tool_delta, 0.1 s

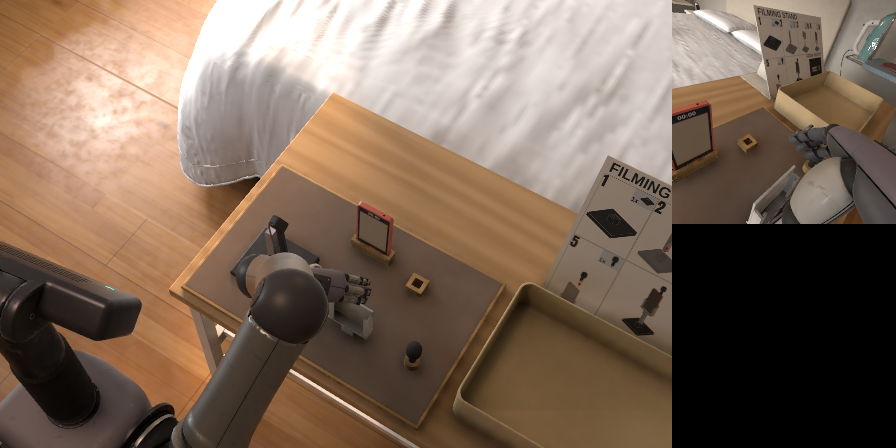R -10 1329 715, 7 85 52, 97 7 -24, 81, tips 13 -20 99, 17 98 99, 3 99 100, -11 99 97. Base. Camera 1513, 0 85 53, 100 0 0

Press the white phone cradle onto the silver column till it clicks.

R486517502485514511500t500500500i500499500m500500500r500500500 B500500500
